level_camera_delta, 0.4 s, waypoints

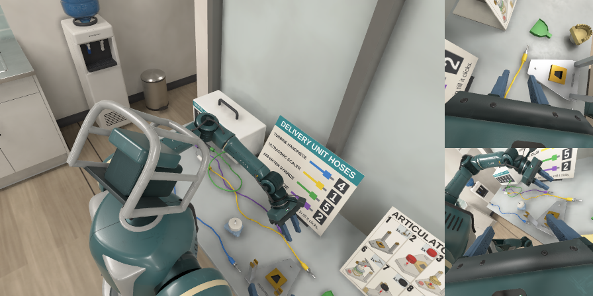R 150 785 301, -12 41 91, 91 41 -6, 110. L 275 930 567, 42 80 -43, -74 3 -67, 40. Base. Camera 1035, 2 68 73, 100 -3 0

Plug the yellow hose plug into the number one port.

R500500500 L525522461500515500500 B500500500
